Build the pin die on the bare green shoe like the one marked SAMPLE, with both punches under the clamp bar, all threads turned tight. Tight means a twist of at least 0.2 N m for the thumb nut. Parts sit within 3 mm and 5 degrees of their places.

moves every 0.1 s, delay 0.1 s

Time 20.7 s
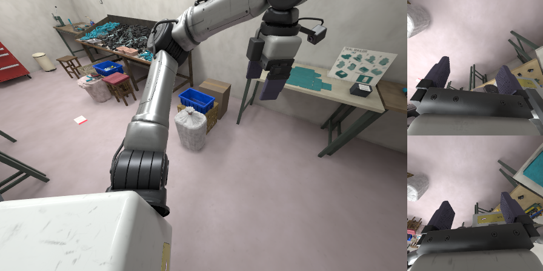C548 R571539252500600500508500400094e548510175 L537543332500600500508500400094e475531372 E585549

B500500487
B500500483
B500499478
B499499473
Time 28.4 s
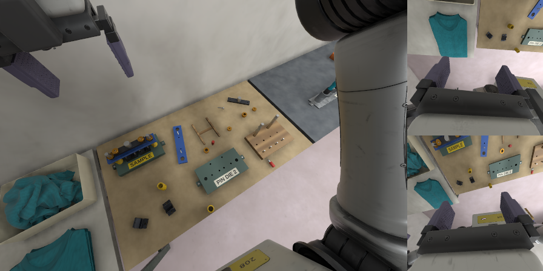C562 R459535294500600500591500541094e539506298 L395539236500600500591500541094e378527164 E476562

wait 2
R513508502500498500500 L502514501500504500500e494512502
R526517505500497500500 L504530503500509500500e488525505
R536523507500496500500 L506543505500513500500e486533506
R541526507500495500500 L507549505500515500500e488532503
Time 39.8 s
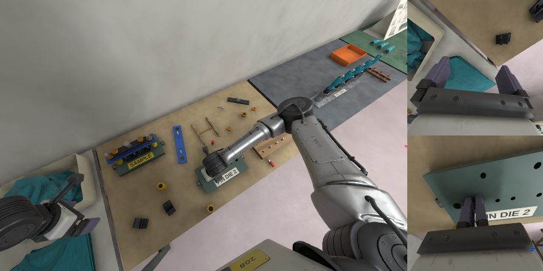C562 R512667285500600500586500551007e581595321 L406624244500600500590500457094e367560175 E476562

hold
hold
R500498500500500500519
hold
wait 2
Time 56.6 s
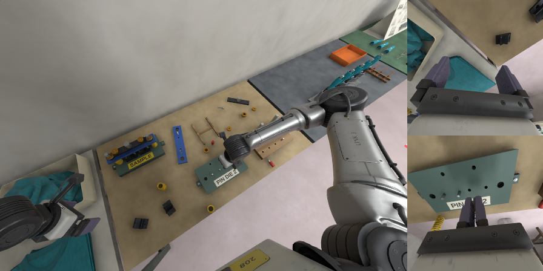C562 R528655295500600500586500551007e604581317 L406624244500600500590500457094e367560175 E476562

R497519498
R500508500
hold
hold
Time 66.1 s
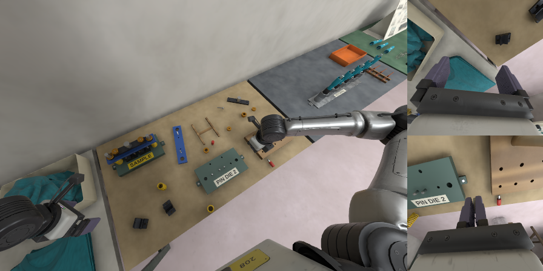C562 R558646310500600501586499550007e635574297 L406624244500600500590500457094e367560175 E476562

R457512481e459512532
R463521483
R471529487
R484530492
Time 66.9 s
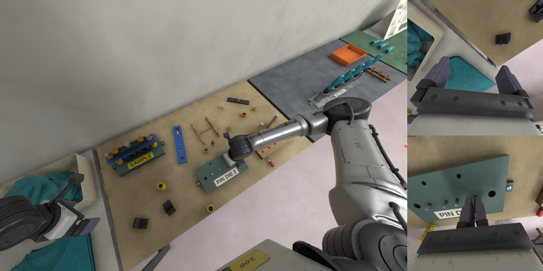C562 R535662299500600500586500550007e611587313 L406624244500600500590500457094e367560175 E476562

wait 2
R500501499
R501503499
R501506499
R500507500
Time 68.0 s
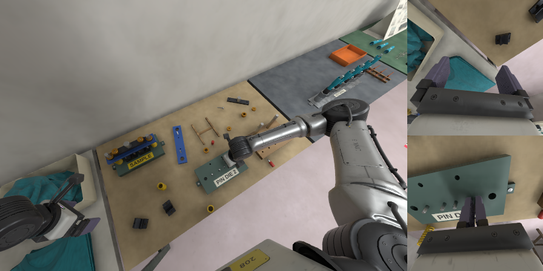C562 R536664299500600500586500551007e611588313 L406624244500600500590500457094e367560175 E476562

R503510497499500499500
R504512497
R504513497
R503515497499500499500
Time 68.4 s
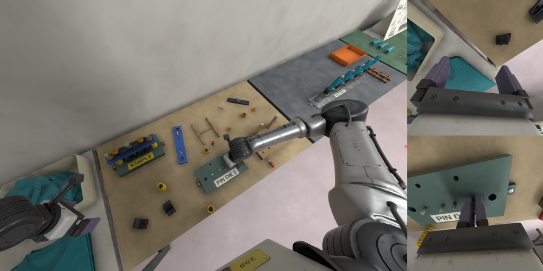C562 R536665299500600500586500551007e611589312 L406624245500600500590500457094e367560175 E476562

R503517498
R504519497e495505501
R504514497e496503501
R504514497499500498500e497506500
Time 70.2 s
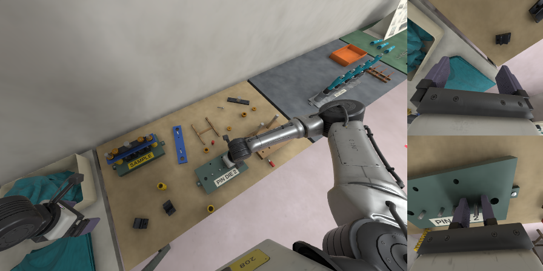C562 R536667299500600500586500551026e610589313 L406624244500600500590500457094e367560175 E476562

hold
hold
R500487500500500500493
R501476500500498500500
R501480501500487500500
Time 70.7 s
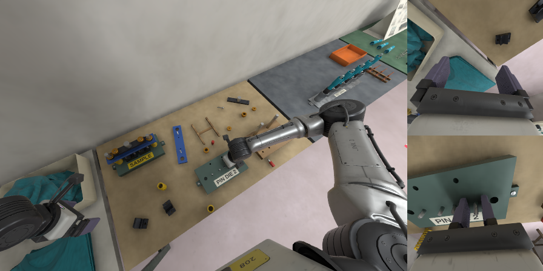C562 R536665299500600500586500551026e610588313 L406624244500600500590500457094e367560175 E476562

R500491500500475500500
R499497500500468500500e498490504
R499499500500465500500
R500500500500465500500
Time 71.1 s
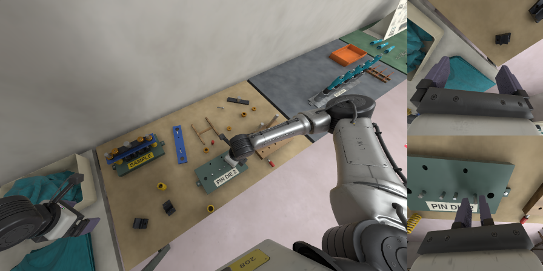C562 R536660299500600500565500576019e611584314 L406624244500600500590500457094e367560175 E476562

R500500500500465500500
R500500500500465500500
R500500500500465500500e495491504
R500500500500466500500
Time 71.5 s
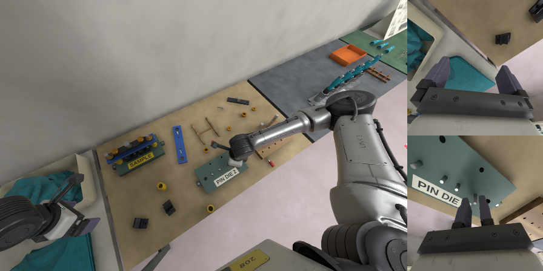C562 R536659299500600500517500598019e609581315 L406624244500600500590500457094e367560175 E476562

R500500500500465500500
R500500500500465500500
R500503500500468500500
R500512500500480500500
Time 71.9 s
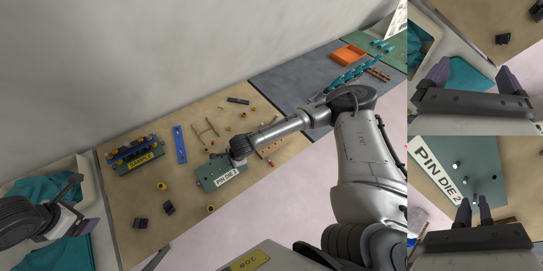C562 R536659299500600500465500594019e608578316 L406624244500600500590500457094e367560175 E476562

R500520500e491506503
R500515499500499500500e494505502
R500505500
hold
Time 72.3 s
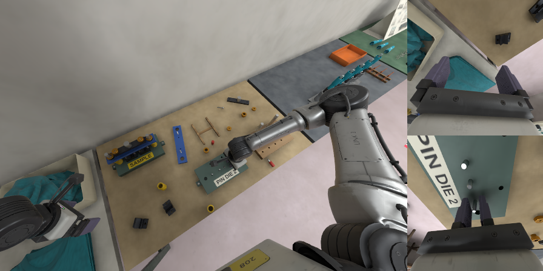C562 R536666299500600500449500586019e605580317 L406624244500600500590500457094e367560175 E476562

hold
R500500500500500500481
hold
hold
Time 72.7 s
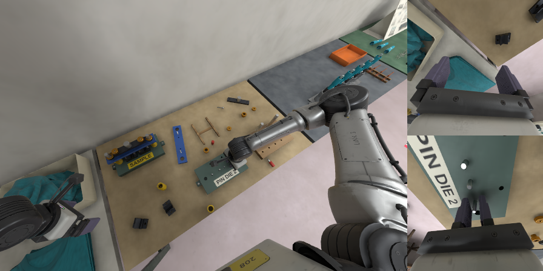C562 R536665299500600500449500586019e605580317 L406624244500600500590500457094e367560175 E476562

hold
hold
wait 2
R502504499
R503507498499500499500
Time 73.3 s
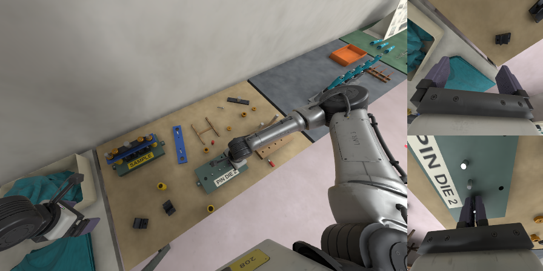C562 R536665299500600500449500586007e605580317 L406624244500600500590500457094e367560175 E476562

R504511497499501498500
R505514497
R505515496499500498500
R505514496
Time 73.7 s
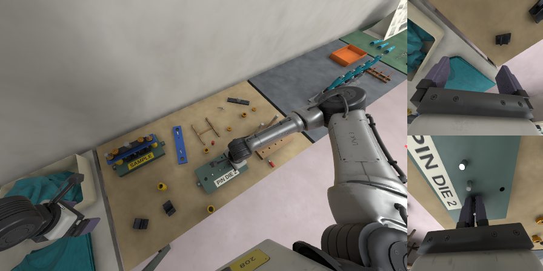C562 R536667299500600500450500586008e605581317 L406624245500600500590500457094e367560175 E476562

R505514495
R505513496
R502507497499500499500
R500501499500500500500
R499499499
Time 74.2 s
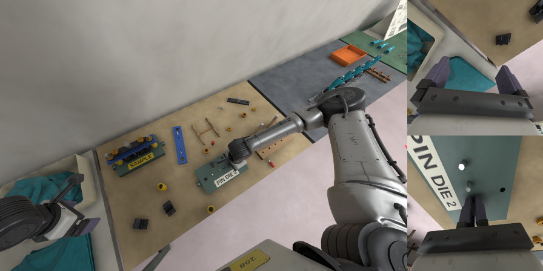C562 R536668299500600500449500586007e605581317 L406624245500600500590500457094e367560175 E476562

hold
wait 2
R499499499500500500519
hold
hold
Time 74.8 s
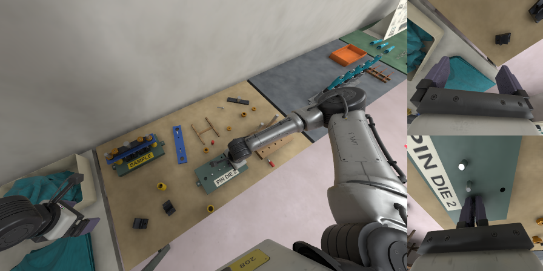C562 R536668300500600500449500586007e605581317 L406624244500600500590500457094e367560175 E476562

hold
hold
hold
hold
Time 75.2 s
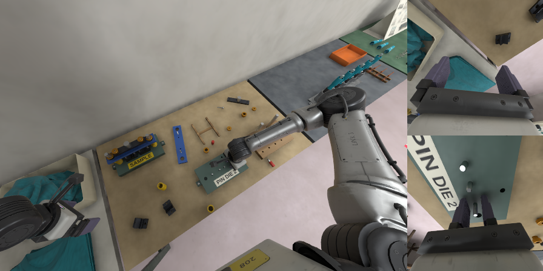C562 R536667299500600500449500586026e605581317 L406624244500600500590500457094e367560175 E476562

hold
R500487500500500500493
R500475500500502500500
R500479501500513500500
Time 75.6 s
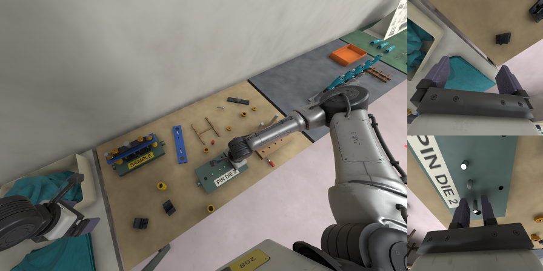C562 R536663299500600500450500586026e606580317 L406624244500600500590500457094e367560175 E476562

R500490500500524500500
R500497499500531500500e504502498
R500499500500534500500
R500500501500535500500
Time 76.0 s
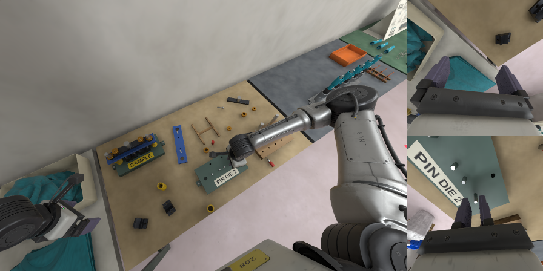C562 R536659299500600500485500599019e608579316 L406624244500600500590500457094e367560175 E476562

R500500500500535500500
R500500499500536500500
R500500500500536500500e503505498
R500500500500535500500
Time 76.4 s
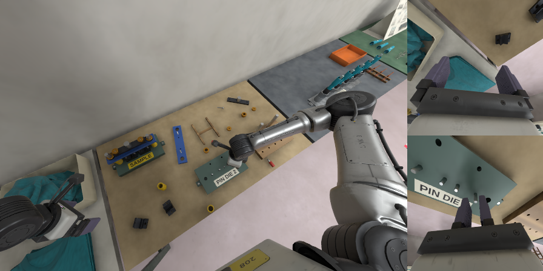C562 R536659299500600500538500592019e610582314 L406624244500600500590500457094e367560175 E476562

R500500500500535500500
R500501500500535500500
R500503500500532500500
R500512500500520500500e499507499
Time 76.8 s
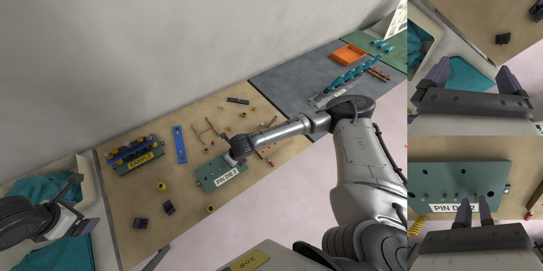C562 R536659299500600500580500561019e611585313 L406624244500600500590500457094e367560175 E476562

R500520500
R500515500
hold
R500500500
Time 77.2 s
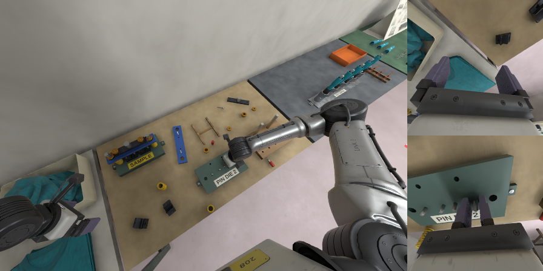C562 R536665299500600500586500551019e610588313 L406624244500600500590500457094e367560175 E476562

hold
hold
hold
R500500500500500500481
hold
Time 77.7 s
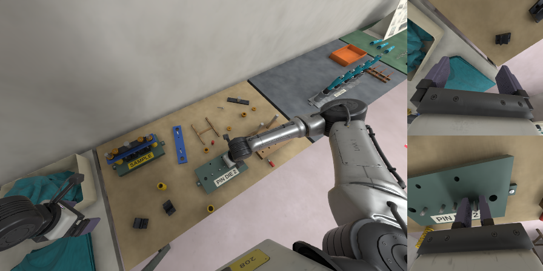C562 R536665299500600500586500551019e610588313 L406624244500600500590500457094e367560175 E476562

hold
hold
hold
hold
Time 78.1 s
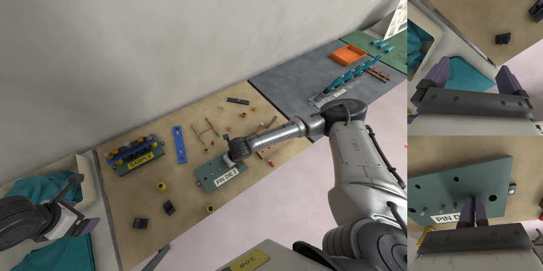C562 R536665299500600500586500551007e610588313 L406624244500600500590500457094e367560175 E476562

R500502499
R501504498
R503507498499500500500
R504510497498500499500
R504513496
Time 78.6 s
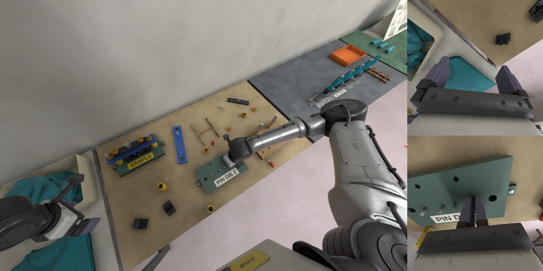C562 R536666299500600500586500551007e610589312 L406624244500600500590500457094e367560175 E476562

R504515496
R504517497
R504518497
R504514497
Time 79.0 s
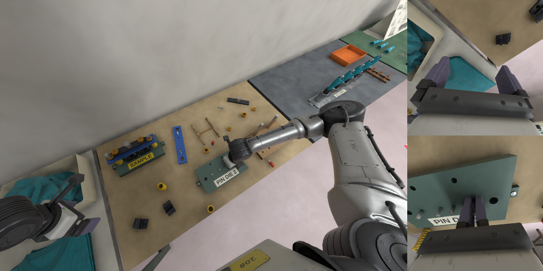C562 R536668299500600500586500551007e610590312 L406624244500600500590500457094e367560175 E476562

hold
R503510498
R500503500500500499500
R499500501500500500500
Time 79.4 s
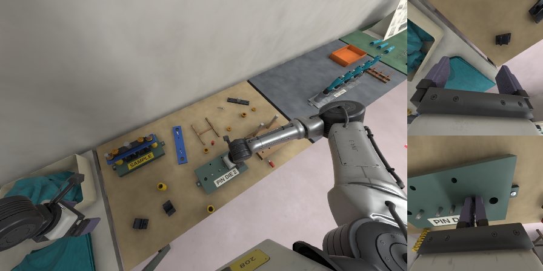C562 R536668299500600500586500551007e610590312 L406624244500600500590500457094e367560175 E476562

R498499501
hold
hold
R498499501500500500519
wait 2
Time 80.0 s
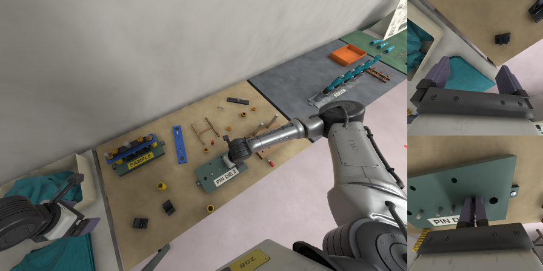C562 R536668299500600500586500551007e610590313 L406624244500600500590500457094e367560175 E476562

hold
hold
hold
hold
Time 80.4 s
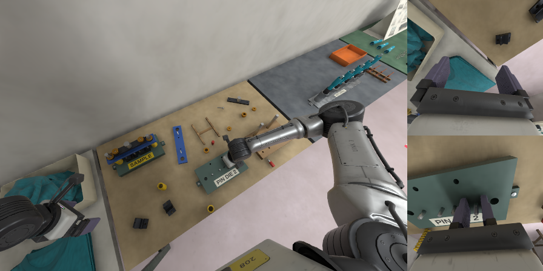C562 R536668299500600500586500551026e610590313 L406624244500600500590500457094e367560175 E476562

hold
hold
hold
R501487500500500500493
R500476500500498500500
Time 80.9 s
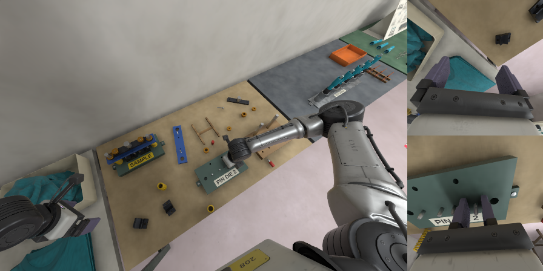C562 R536667299500600500586500551026e610590313 L406624244500600500590500457094e367560175 E476562

R500481501500487500500e502486503
R500492500500475500500e498488504
R499497500500468500500
R500499500500466500500
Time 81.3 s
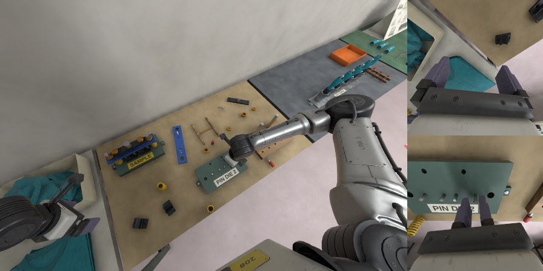C562 R536660299500600500570500571019e611584313 L406624244500600500590500457094e367560175 E476562

R501500500500465500500
R500500500500465500500
R500501500500465500500e495492504
R500500500500465500500
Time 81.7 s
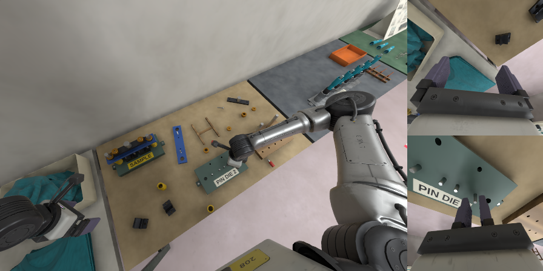C562 R536660299500600500524500597019e610582314 L406624244500600500590500457094e367560175 E476562

R500500500500465500500
R500500500500465500500
R500500500500466500500
R500502500500468500500e492492504
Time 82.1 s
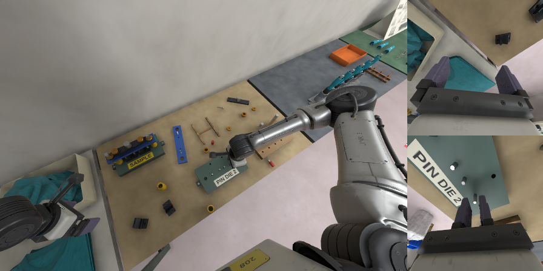C562 R536660299500600500471500596019e608579316 L406624244500600500590500457094e367560175 E476562

R500512500500480500500
R500520501
R500515499
hold
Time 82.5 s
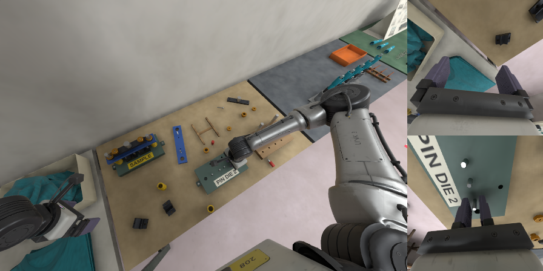C562 R536665299500600500449500586019e605579317 L406624244500600500590500457094e367560175 E476562

R500500500
hold
R500499500
R500494500
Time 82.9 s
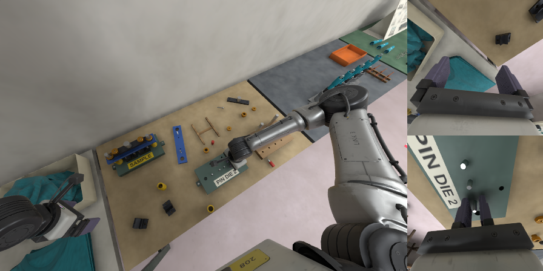C562 R536666299500600500449500586019e605580317 L406624244500600500590500457094e367560175 E476562

R500488500
R500487500
R500489500
R500493499
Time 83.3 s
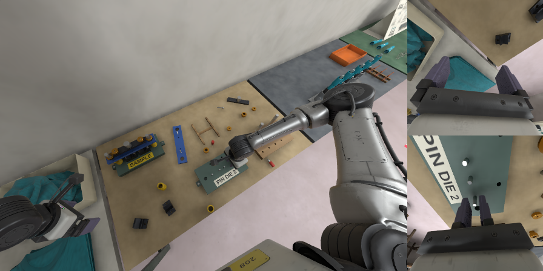C562 R536661299500600500449500586019e606578317 L406624244500600500590500457094e367560175 E476562

hold
R500500500
hold
R500500500500500500481
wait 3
